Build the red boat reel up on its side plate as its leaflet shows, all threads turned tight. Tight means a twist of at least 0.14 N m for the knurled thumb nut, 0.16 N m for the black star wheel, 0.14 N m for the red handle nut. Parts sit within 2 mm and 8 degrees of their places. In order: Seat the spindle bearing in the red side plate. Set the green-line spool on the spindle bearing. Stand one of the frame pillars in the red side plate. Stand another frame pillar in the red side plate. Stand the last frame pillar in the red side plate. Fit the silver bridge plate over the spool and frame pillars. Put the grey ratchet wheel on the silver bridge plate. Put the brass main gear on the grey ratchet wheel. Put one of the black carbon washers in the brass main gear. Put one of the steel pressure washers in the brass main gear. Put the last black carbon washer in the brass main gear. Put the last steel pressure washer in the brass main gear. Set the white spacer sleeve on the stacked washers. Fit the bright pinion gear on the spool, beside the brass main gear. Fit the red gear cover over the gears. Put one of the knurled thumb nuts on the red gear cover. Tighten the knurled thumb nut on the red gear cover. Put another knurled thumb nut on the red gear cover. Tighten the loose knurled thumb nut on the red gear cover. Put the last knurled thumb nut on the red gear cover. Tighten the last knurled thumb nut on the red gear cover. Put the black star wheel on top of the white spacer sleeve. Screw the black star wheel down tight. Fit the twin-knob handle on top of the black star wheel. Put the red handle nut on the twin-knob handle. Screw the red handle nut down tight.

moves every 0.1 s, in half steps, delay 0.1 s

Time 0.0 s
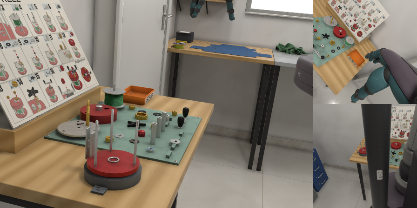C517 R544511535500600500400500491096t515488623i521606624m504606625r487607622l472604602e617417479

hold
B500503500
B501512500
B502524500
R501498493 B503536499
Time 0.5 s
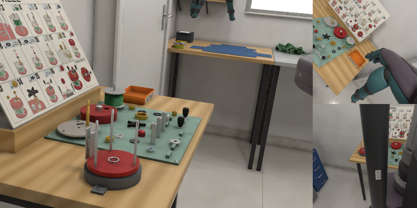C517 R544511533500600499400500491096t515488623i521606624m504606625r487607622l472604602e617417477

B504546499
B505555499
B505561499
B505565499
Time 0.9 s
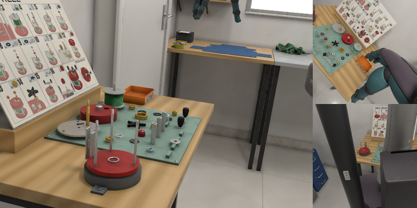C517 R544511512500600500400500491096t515488623i521606624m504606625r487607622l472604602e617417459

B505567499
B506566499
B506563499
B505558499
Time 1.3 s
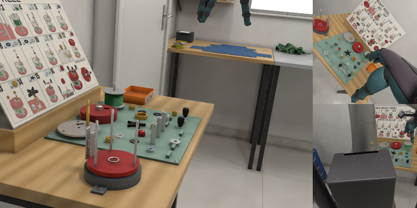C517 R544510483500600500400500492096t515488623i521606624m504606625r487607622l472604602e617417431

R500500503 B504551499
B503543499
B502532500
B502520500
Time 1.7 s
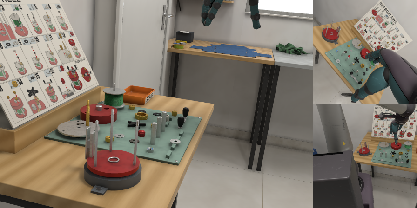C517 R544510463500600500400500492096t515488623i521606624m504606625r487607622l472604602e617417409

hold
hold
hold
hold
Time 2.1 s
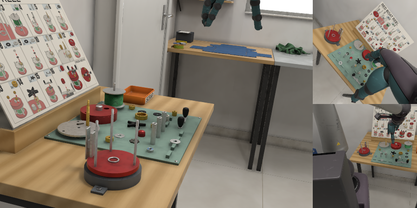C517 R544511460500600500400500492096t515488623i521606624m504606625r487607622l472604602e617417404

hold
hold
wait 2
R500502500
R500510500e500510500
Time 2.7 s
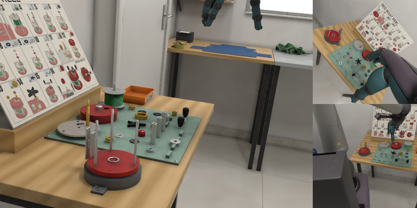C517 R544511460500600500400500492096t515488623i521606624m504606625r487607622l472604602e617417404

R500524500e500524500
R503538500e501540499
R503552500e500550500
R503564500e497556503
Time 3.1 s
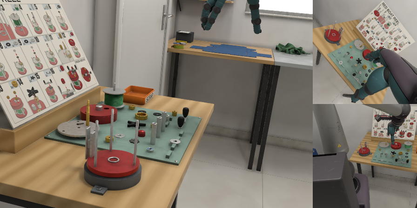C517 R544514460500600500400500492096t515488623i521606624m504606625r487607622l472604602e617420404

R500568500e496558504
R500566500e497558503
R500562500e499558501
R501560499e500558500
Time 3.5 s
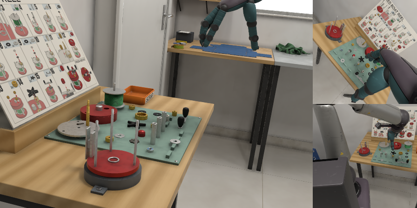C517 R544523460500600500400500492096t515488623i521606624m504606625r487607622l472604602e616428404

R501556499e501558499
R501556499e500558500
R500554500e501558499
R501558501e500558500
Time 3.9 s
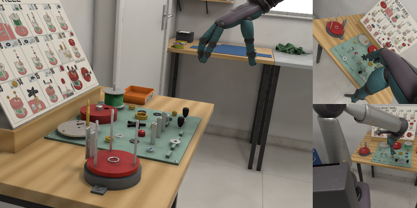C517 R544533460500600500400500492096t515488623i521606624m504606625r487607622l472604602e616437404

R501560501e500558500
R503558500e500558500
R501556499e500558500
R501554499e501558499
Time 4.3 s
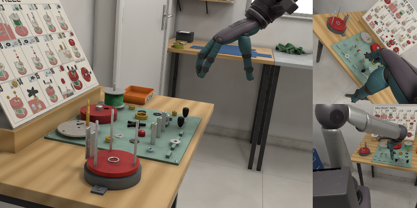C517 R544542460500600500400500492096t515488623i521606624m504606625r487607622l472604602e616446405

R500556500e500558500
R500558500e500558500
R500554500e501558499
R500546500e504558496
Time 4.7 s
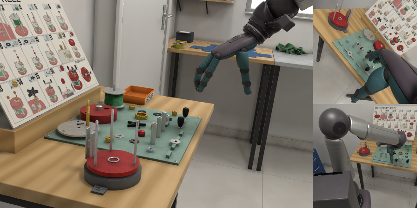C517 R544550460500600500400500492096t515488623i521606624m504606625r487607622l472604602e616455404

R500532500e506544494
R501516501
R501506501
hold
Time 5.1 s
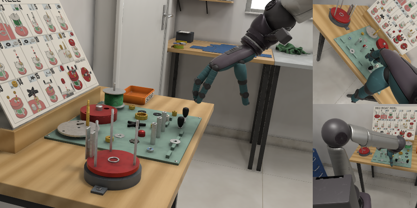C517 R544556460500600500400500492096t515488623i521606624m504606625r487607622l472604602e617463404

hold
hold
Ri499500500m500496500
Ri497500500m500476497r500484501l500495502
Ri496500500m501449480r500456492l502471507
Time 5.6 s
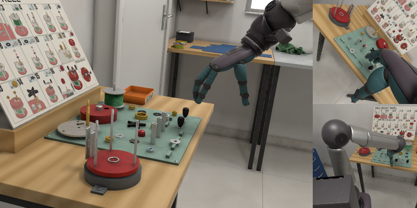C517 R544556460500600500400500492096t515488623i521606624m504604625r487606622l472604602e617463404

Ri495500500m502445456r502438465l506442491
Rm502465456r503452448l507441463
Rm501487473r503477457l505466455
Rr501496479l501493468
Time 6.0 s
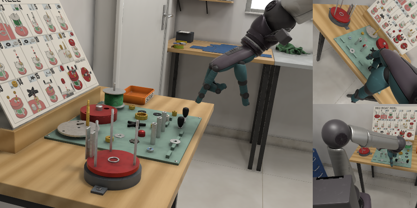C517 R544557460500600500400500492073t515488623i515605624m506545582r490541580l479540583e617463404

Rm500499495l500501487
Rr500501496l501500495
Rl500500497
R497502497500498500500t500507502i500488502l500500498
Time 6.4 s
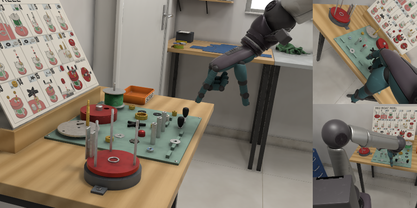C517 R544557460500600500400500492072t515488623i515605624m506544575r490540568l479539561e617463404

R483508489503492500500t500512501i500483498
R466514477506484503500t500511501i500484496
R444524463510474504500t500511499i500487487
R427532452511466506500t500509494i501488485
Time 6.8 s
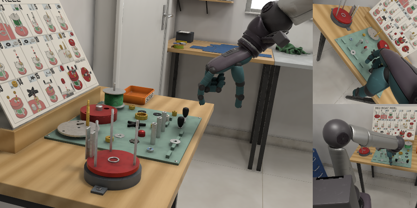C517 R541558458500600501401500487051t515499625i515587621m506544575r490540567l479539560e616463405

R414540444514458509500t500511488i501489488
R406542439513454510500t500511483i501490494
R401544437514452511500t501511487i501492499
R400544436513452513500t501512493
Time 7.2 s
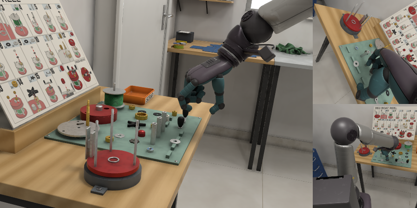C517 R528564450495600508406498466030t516514611i517573608m506544575r490540567l479539560e611464410

R400546436513452513500t501511498
R404546437511454514500t500505499i501493498m500500499r500500498l500500499
R413546443510458516500t500500499i500499500m500499500r500500499l501500500
R425544450507464513500t500499500m500499500
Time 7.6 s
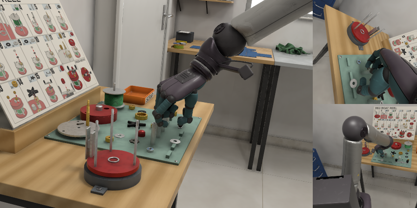C517 R512571441486598512418495443016t517524606i517566607m506544574r490540566l479539559e601467417

R444540463506472511500t500502499i500498499
R461534474504482507500t501510497i502490495m500500497r500500498l500500498
Rt500502499i500498499m500501500r499500500l499500500
Rt500499501i499504502r500500501l500500501
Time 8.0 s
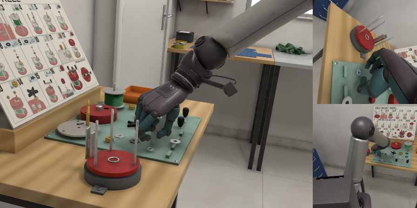C517 R503577435479597513427493432009t517529605i518561605m506543573r490540565l479539558e593471424

R497502497500498503500
Rr500500501
hold
Ri500501500
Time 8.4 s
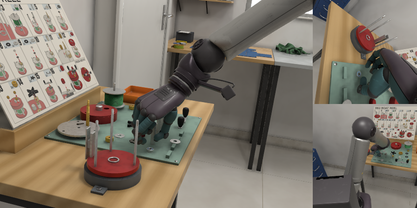C517 R502578435478597513428493431015t517526606i517567608m506544574r490540566l479539560e592471425

R503502500
R503514500
R506526500
R506532500
R504528499
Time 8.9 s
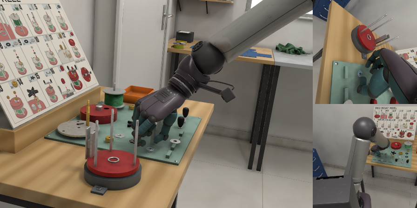C517 R502580435478597512428493431016t517526606i517568608m506544574r490540566l479539560e591472426

R503518500501500499500
hold
hold
Rt501505501i501495500
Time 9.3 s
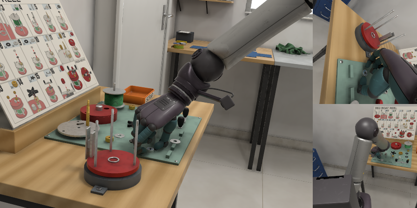C517 R502583435479597513428493430016t517526606i517568608m506544574r490540566l479539560e590473428

hold
Ri501495500
Rt500502500i500495500
Ri500495500
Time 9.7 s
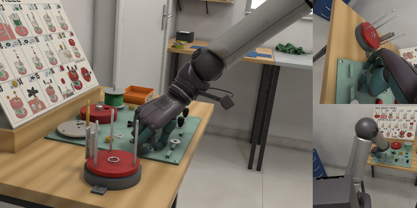C517 R502583435479597513428494430009t517530607i518564608m506544574r490540566l479539560e590473428

Rt500502500i500495500
Rt501503500i501495500
Rt501504500i501495500
Rt500500499i500498499
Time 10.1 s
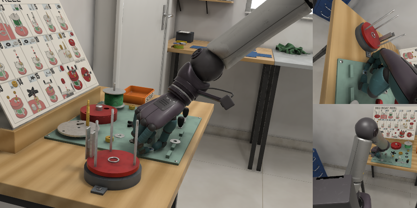C517 R502583435479597513428494430004t517532607i519558608m506544574r490540566l479539560e590473428

Rt500503498i500497497m500500498r500500498l500500498
R503502500t501505497i501495496m500500497r500500497
Rm500500497l501500497
Rt500505498i501493497m500500497r500500497
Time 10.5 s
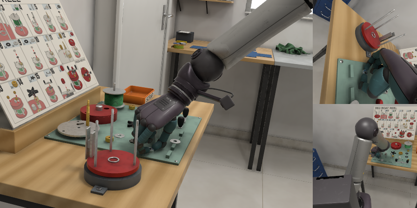C517 R502583435479597513428494430003t517533606i518559608m506544572r490540564l479539558e590473428

Rt500505498m500500497r500500497l501501497
Rm500500497r500500497
hold
Rm500500497r500500497l500500498
hold
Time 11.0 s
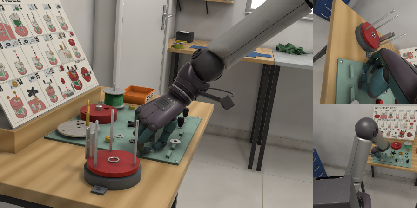C517 R502583435479597513428494430003t517533606i518559608m506544567r490540560l479540554e590473428

hold
R500494500m500500497r500501498l500501498
R500486500
R501470499
R500452497499498501500m500501499r499501499l500501499
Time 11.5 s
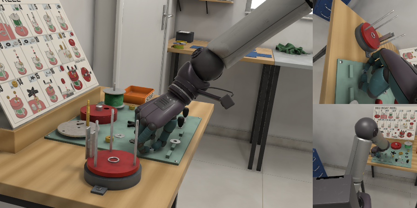C517 R502582435479597513429494430003t517533606i518558608m506544564r490541557l479541552e590473427

R497428492500494500500
R490408482500488500500
R478402460500476500500r500502499
R466406443500464500500
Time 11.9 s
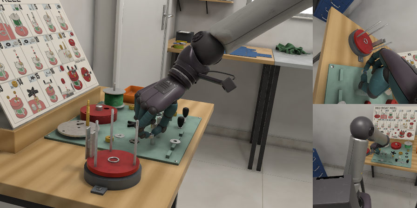C517 R501572433478597512431493428004t517533606i518558608m506545563r490541557l478542551e593470423

R456426428500456500500
R452448421500452500500
R449468418500450500500
R451480419500450500500
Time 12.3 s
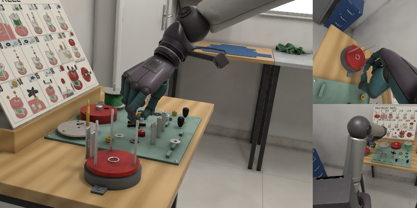C517 R494561422476597507449494414004t517533606i518558608m506545563r490543556l478542551e592470420

R455488426500452500500
R461492435499458501500
R469496449499468501500
R478498463499476501500
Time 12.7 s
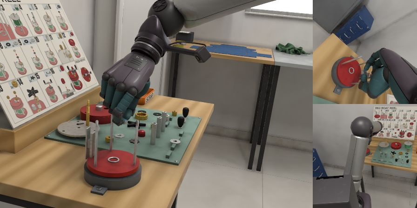C517 R487559411475597501472494404004t517533606i518558608m506545563r490543556l478542551e584474422

R487500476
hold
hold
hold
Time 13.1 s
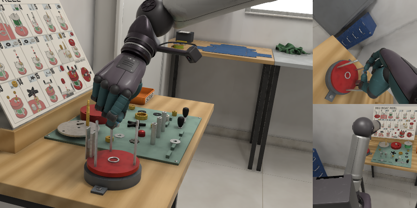C517 R484559407475597498480493402004t517533606i518558608m506545563r490543556l478542551e580476423

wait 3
R503498500
hold
hold
R503500500500500497500
R504504499
R504524499
R504546499
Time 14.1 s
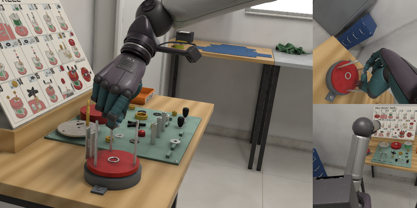C517 R485559407476597498480493402004t517533606i518558608m506545563r490543556l478542551e580476423

R501564499
R500572500
R501564501e475518508
R503552500
